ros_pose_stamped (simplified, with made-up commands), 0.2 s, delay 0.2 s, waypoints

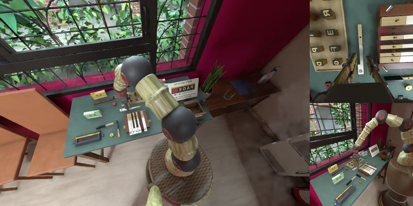R 603 126 45, 1 0 -100, -97 25 -1, 32. Base. Camera 40 160 905, 47 -26 -84, -48 -88 0
pose: {position: {x: 0.6032, y: 0.1261, z: 0.0447}, orientation: {x: -0.614, y: 0.790, z: -0.001, w: 0.003}}
gripper: {position: 0.0317}
base: {forward: 0.0000, left: 0.0000, turn_left: 0.000}

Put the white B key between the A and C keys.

pose: {position: {x: 0.6019, y: 0.1192, z: 0.0290}, orientation: {x: -0.615, y: 0.789, z: 0.001, w: 0.000}}
base: {forward: -0.0002, left: -0.0005, turn_left: 0.000}
